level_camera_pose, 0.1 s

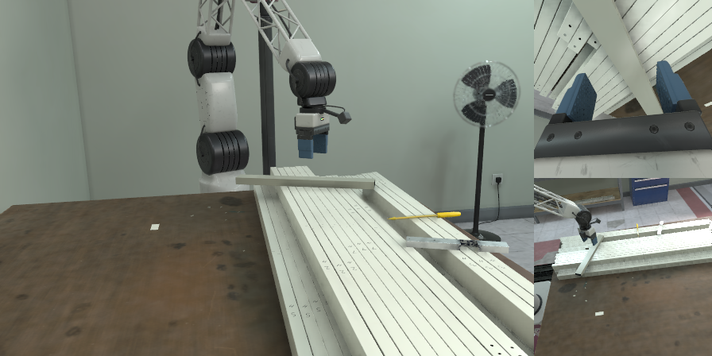R 116 236 1316, 0 100 0, -52 0 -85, 74. Camera 411, -1 23 97, 100 3 0
R529559579500600500448500415074

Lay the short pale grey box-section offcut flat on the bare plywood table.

R525566581500600500462500407071
